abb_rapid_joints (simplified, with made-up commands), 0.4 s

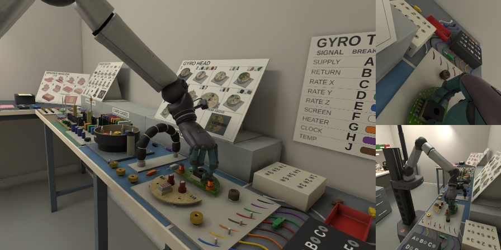R joints 18 47 4 79 -50 56 107, 589 -261 840, 0 0 -100, -5 -100 0, 26, tips 15 26 124, 23 67 126, 7 67 125, -10 41 58, -21 40 53. Torso joints 603. Base. Camera 165 -587 1081, 72 66 -21, 68 -73 7
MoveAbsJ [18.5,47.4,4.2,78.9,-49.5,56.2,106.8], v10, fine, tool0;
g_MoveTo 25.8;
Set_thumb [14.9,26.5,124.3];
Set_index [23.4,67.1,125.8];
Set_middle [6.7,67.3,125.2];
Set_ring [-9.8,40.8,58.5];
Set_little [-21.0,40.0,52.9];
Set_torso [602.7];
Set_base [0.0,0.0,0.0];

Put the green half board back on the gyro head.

MoveAbsJ [18.7,45.9,4.6,78.4,-48.6,57.5,105.1], v50, fine, tool0;
g_MoveTo 11.1;
Set_thumb [16.0,37.2,121.8];
Set_index [22.9,60.5,124.1];
Set_middle [6.1,62.9,123.6];
Set_ring [-9.9,41.6,56.8];
Set_little [-21.0,40.8,51.7];
